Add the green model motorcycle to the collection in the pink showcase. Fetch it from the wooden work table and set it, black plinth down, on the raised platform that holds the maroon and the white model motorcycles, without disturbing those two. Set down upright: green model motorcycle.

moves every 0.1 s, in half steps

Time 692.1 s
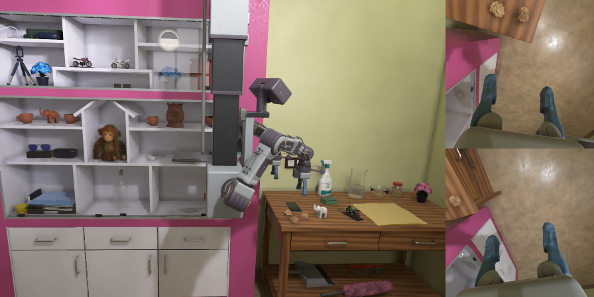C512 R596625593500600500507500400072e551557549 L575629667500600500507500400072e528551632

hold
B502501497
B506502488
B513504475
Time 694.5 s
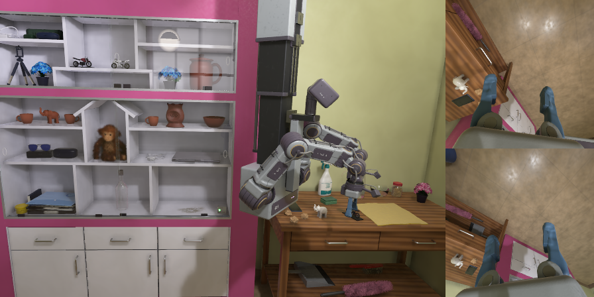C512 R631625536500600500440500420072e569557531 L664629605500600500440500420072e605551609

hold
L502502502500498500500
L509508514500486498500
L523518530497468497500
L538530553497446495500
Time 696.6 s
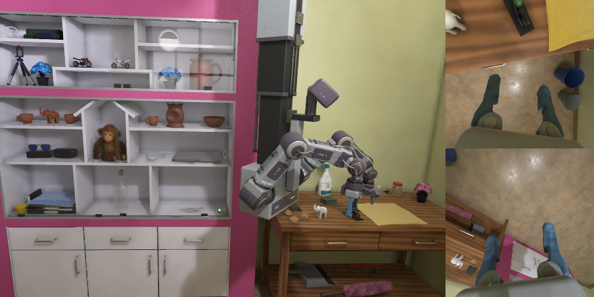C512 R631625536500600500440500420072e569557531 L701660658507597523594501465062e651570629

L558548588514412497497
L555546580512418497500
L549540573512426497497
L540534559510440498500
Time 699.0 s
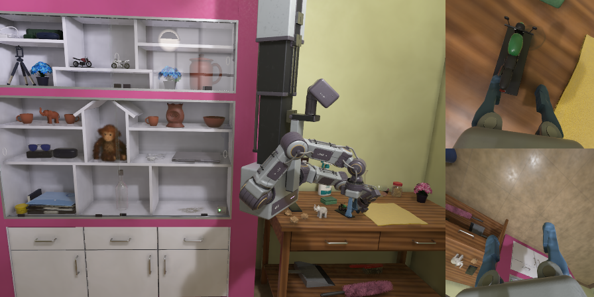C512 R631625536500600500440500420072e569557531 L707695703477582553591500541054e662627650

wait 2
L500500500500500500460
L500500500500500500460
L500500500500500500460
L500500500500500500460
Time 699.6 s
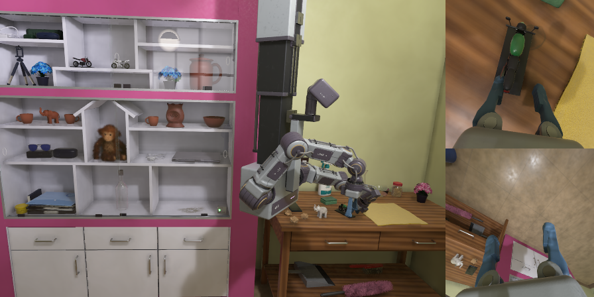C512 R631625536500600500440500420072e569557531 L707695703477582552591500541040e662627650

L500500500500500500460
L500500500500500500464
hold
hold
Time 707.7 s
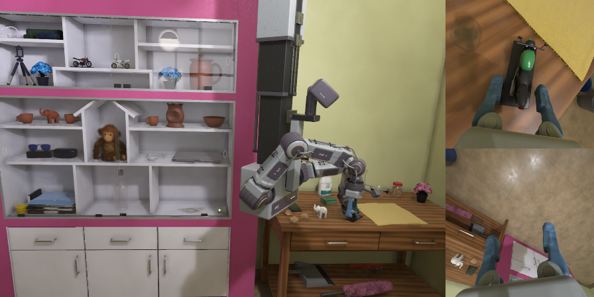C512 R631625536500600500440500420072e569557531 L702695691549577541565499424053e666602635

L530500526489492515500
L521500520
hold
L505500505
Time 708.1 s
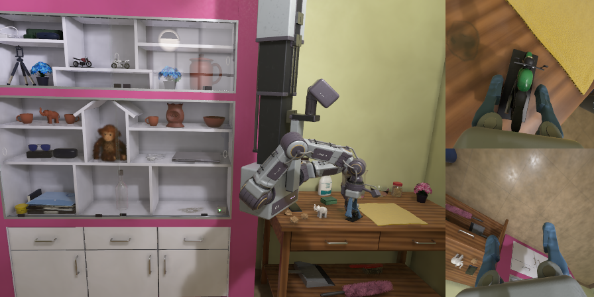C512 R631625536500600500440500420072e569557531 L706695695542582539567500426053e665602639

L502500500
hold
hold
L500500500500500500460
L500500500500500500460
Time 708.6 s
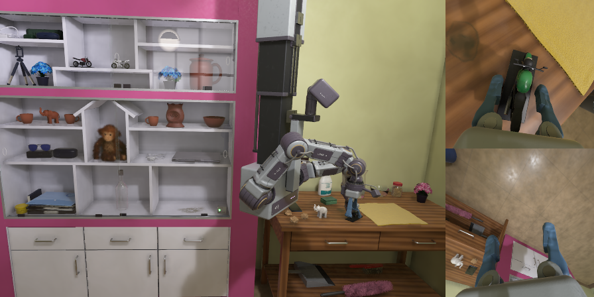C512 R631625536500600500440500420072e569557531 L706695695542582538567500426052e665602640

L500500500500500500460
L500500500500500500460
L500500500500500500460
L500500500500500500466
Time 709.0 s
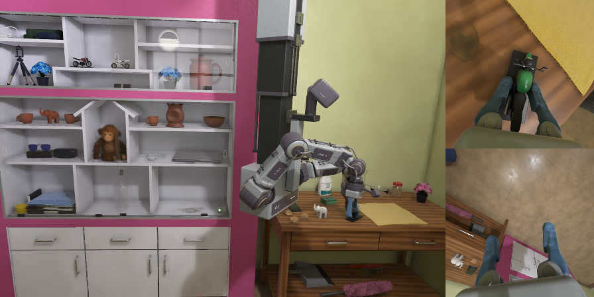C512 R631625536500600500440500420072e569557531 L706695695542582538567500426020e665602640

hold
hold
hold
hold
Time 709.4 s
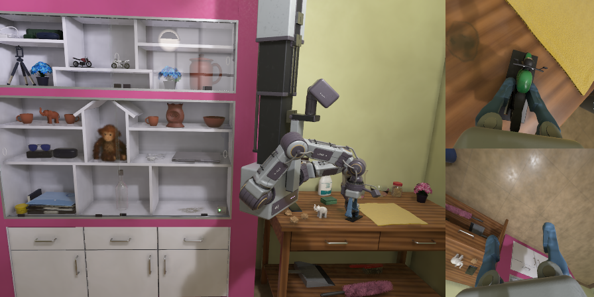C512 R631625536500600500440500420072e569557531 L706695695542582539567500426015e665602640

L500494500
L500476500
L501450494500502500500
L503422475500508500500
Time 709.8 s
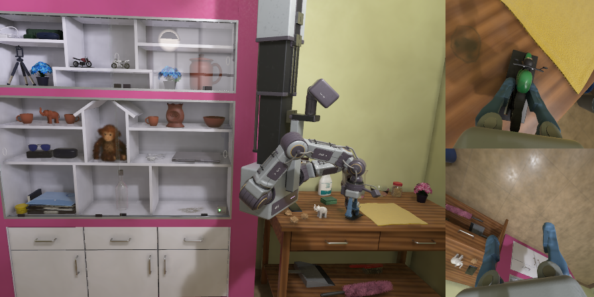C512 R631625536500600500440500420072e569557531 L706692694542582538567500426015e665600639

L505406450500518500500
L508410416500530500500
L509424392500540500500
L511436375500544500500
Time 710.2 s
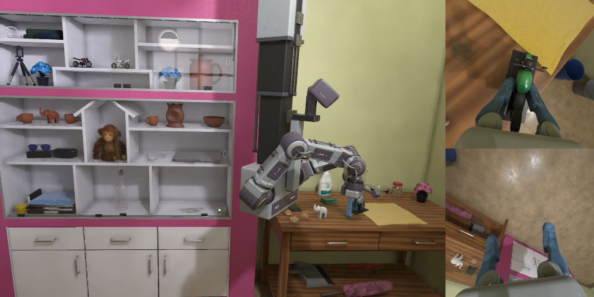C512 R631625536500600500440500420072e569557531 L707677681548582531554500416015e662588631

L511442366500548500500
L511442364500548500500
L511444364500548500500e458454431
L509448373500546500500e458460438
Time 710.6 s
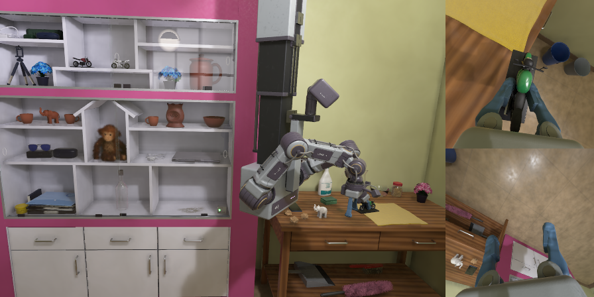C512 R631625536500600500440500420072e569557532 L709669663554582520534500406015e656579620

L509454383500542500500
L507460400500536500500
L505468421500530500500
L503480450
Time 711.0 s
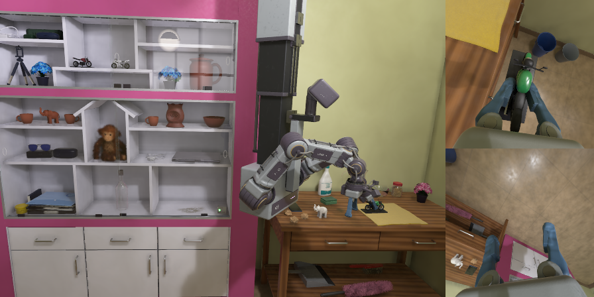C512 R631625536500600500440500420072e569558532 L710662645557582507512500401015e650574612

hold
hold
L502498498
hold
hold
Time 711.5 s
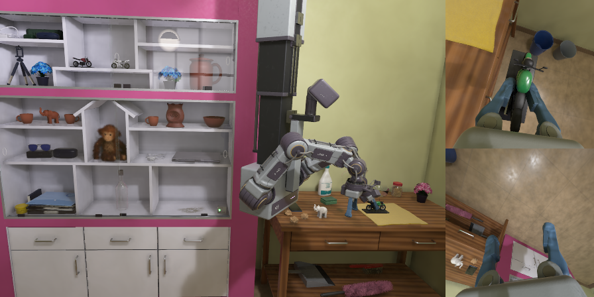C512 R631625536500600500440500420072e569558532 L710661643557582506510500400015e649573611

E512490
E538470
E569445
E590429
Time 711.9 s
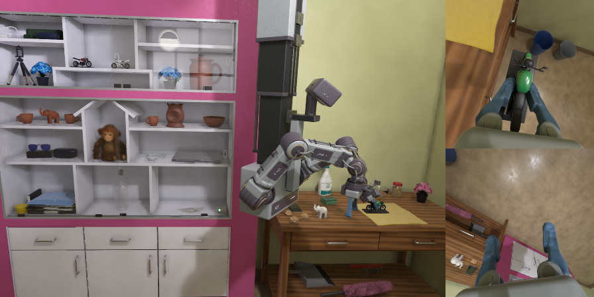C512 R631625536500600500440500420072e569558531 L710661643557582506510500400015e649573611

E589429
E566448
hold
hold
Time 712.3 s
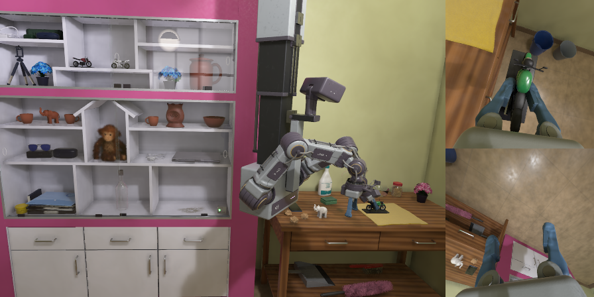C512 R631625536500600500440500420072e569558531 L710661643557582506510500400015e649573611

hold
hold
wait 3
B497497504
B492488514
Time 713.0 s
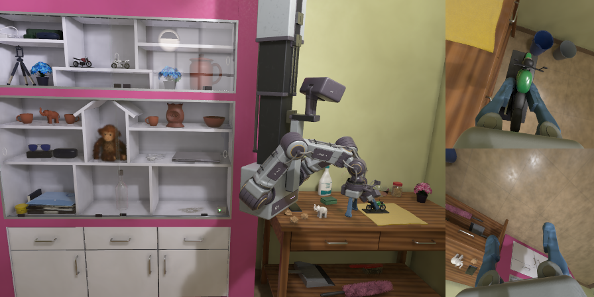C512 R631625536500600500441500420072e568558531 L710661643557582506510500400015e648573611

B484477526
B477466538
L494502498 B470457548
B466450556
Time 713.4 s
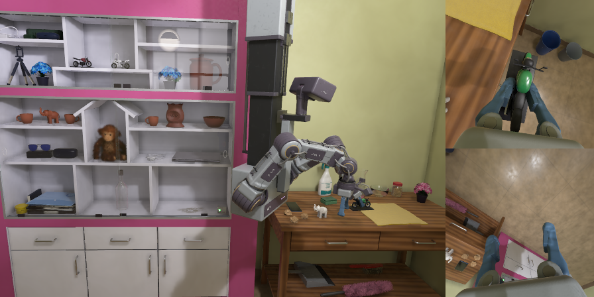C512 R622625538500600500449500414072e560558528 L690661653556582512520500402015e632573615

B464446561
B464445563
B465446562
B467449557
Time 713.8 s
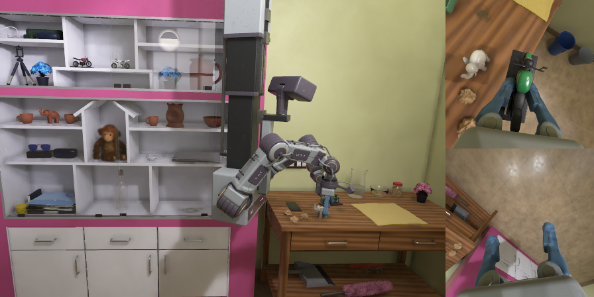C512 R608625540500600500463500407072e547558519 L657661664554582520535500406015e602573617

B470455551
B475463542
B481473531
B489484518
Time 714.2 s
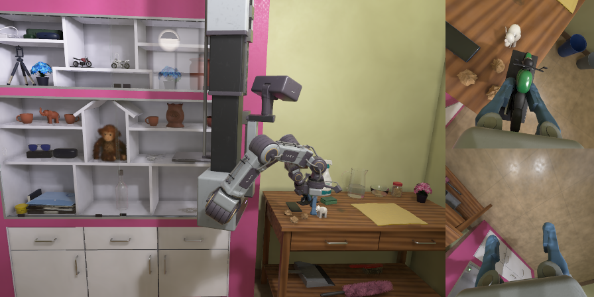C512 R594625539500600500477500403072e538558511 L624661669550582528548500412015e581573615

B495494509
B492497511
B481495523
B468489539
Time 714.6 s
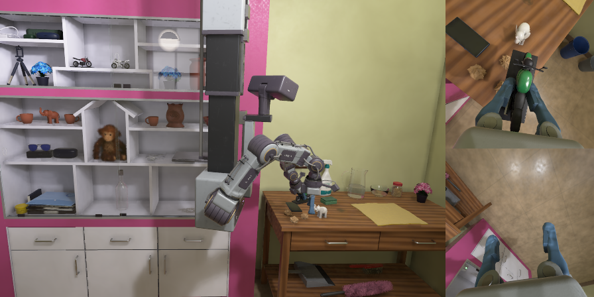C512 R592624541500600500480500402072e536558511 L619661671550582529551500414015e574573617

B457484552
B448479563
B442476571
B439475576
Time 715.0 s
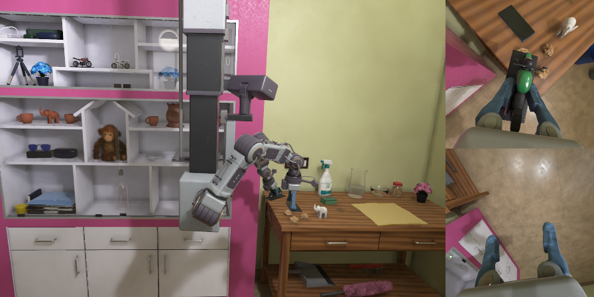C512 R572625553500600500498500400072e523558513 L574661686543582538566500425015e542573624

B438475578
B439475576
B443476572
B449479565
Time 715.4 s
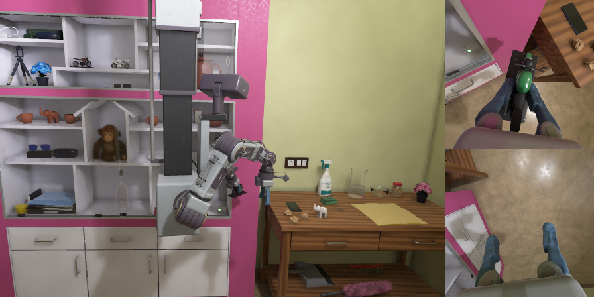C512 R549625562500600500517500402072e507558513 L525661693535582545579500438015e502573625

B457483555
B466487542
B477491528
B489496514
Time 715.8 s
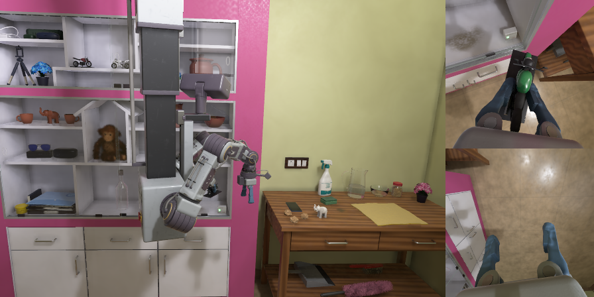C512 R529625565500600500532500405072e498558511 L486661690528582550587500451015e478573622

B494501509
B490505514
B481508528
B471511541
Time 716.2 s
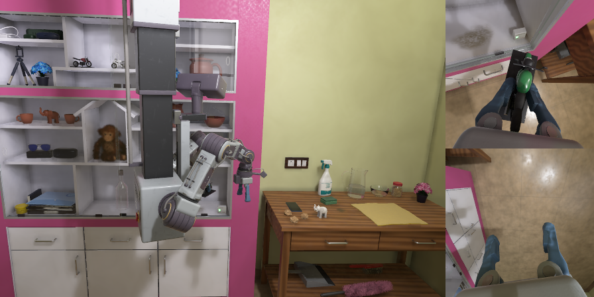C512 R526624568500600500535500406072e495558513 L479661692526582551589500454015e470573623

B462514553
B454516563
B449518571
B445519576
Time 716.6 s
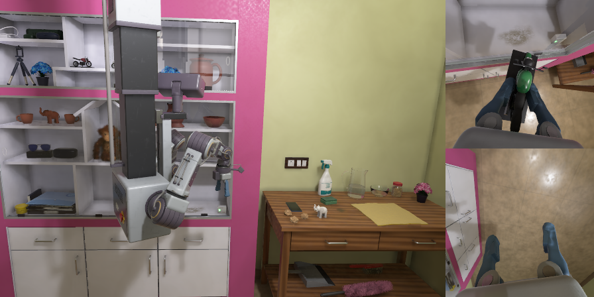C512 R499625582500600500552500415072e479558523 L429661696516582555596500472015e436573626

B443519580
B442519581
B443519580
B446518576
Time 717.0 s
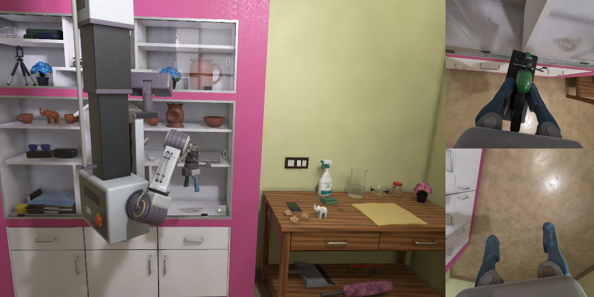C512 R462625593500600500570500429072e457558531 L368661687503582557600500494015e391573622

B450517570
B456515562
B463513553
B471511542
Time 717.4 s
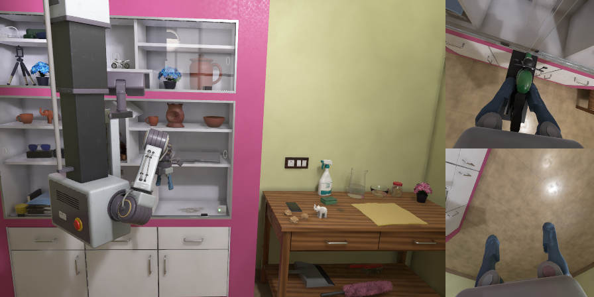C512 R432625595500600500582500443072e438558533 L322661671493582557599500513015e356573610

B480508530
B489505516
hold
hold
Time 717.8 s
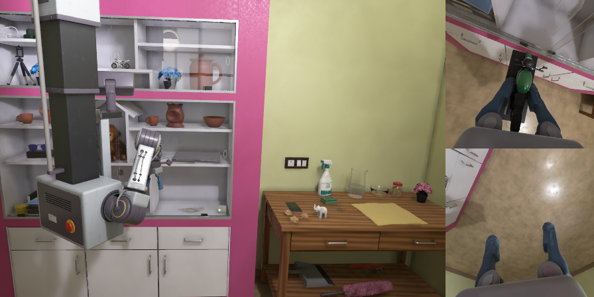C512 R422625595500600500585500448072e432558533 L309661664489582556598500518015e346573606

hold
hold
hold
hold
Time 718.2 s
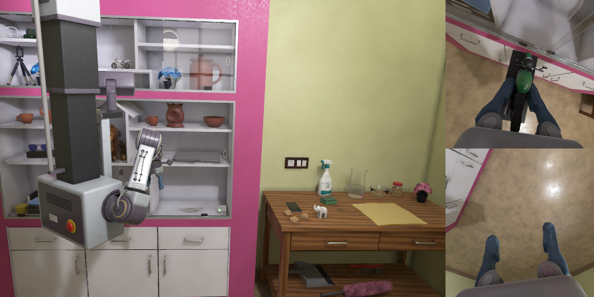C512 R423625595500600500585500448072e433558533 L309661664489582556598500518015e347573606

hold
R500498500 L500498500
R500494500e500494500 L500494500e500494500
R500486500e500486500 L500486500e500486500
R500478500e500476500 L500476500e500476500
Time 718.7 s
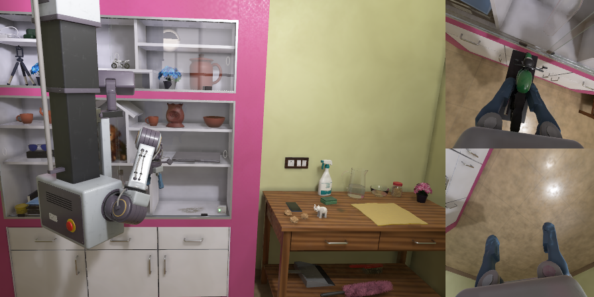C512 R423623595500600500585500448072e433557533 L309660664489582556598500518015e347572606

R500468500e500468500 L500468500e500468500
R500460500e500460500 L500460500e500460500
R500452500e500452500 L500450500e500452500
R500444500e498446499 L500442500e501444498
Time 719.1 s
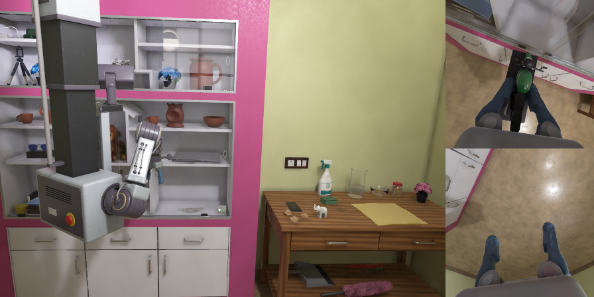C512 R423617595500600500585500448072e433551533 L309653664489582556598500518015e347566606

R499436502e496442499 L500434500e501438496
R500432500e496440499 L500434500e499436496
R500434500e498440499 L500436500e499438496
R500436500e498442499 L500438500e501440498
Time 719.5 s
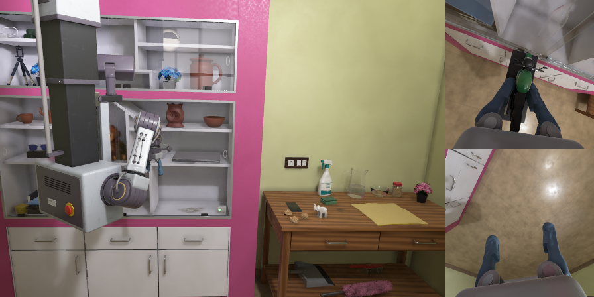C512 R423606595500600500585500448072e432542532 L309643664489582557598500518015e347557605

R500440500e498442499 L500440500e501442498
R500442500e498444499 L500440500e501442498
R500446500e500444500 L500444500e500444500
R500446500e500444500 L500444500e500444500
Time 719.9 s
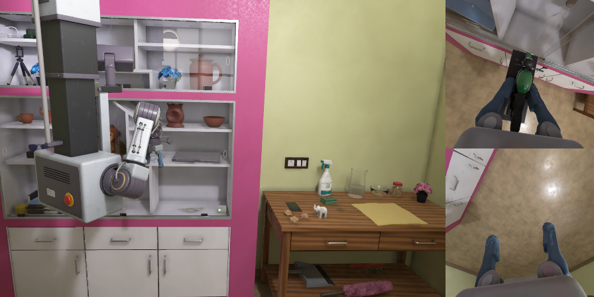C512 R423598595500600500585500448072e432533532 L309635664489582556598500518015e347547605

R500446500e501444503 L500446500e499446502
R500444500e500444500 L500444500e500444500
R500444500e500444500 L500444500e500444500
R499446502e500444500 L500444500e500444500
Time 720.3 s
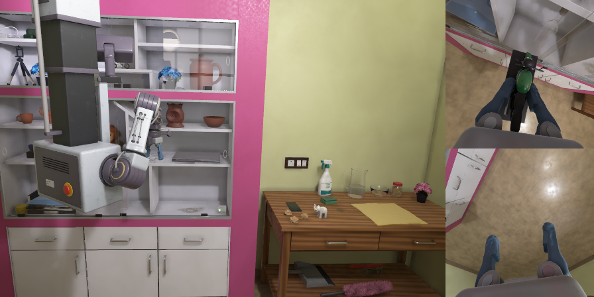C512 R423588595500600500585500448072e432524532 L309625664489582556598500518015e347539605

R499446502e501444503 L500444500e499444502
R500444500e499442502 L499442502e500442500
R500442500e500442500 L499442502e500442500
R500442500e500442500 L500444500e500444500
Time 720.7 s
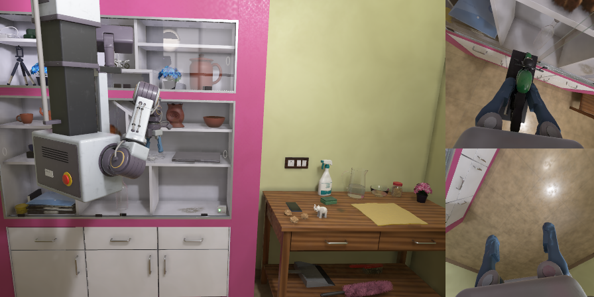C512 R423581595500600500585500448072e432515532 L309617664489582556598500518015e347530605

R500440500e500442500 L500442500e501442498
R500442500e500442500 L500442500e500442500
R500444500e500442500 L500442500e500442500
R500442500e500442500 L500440500e500442500
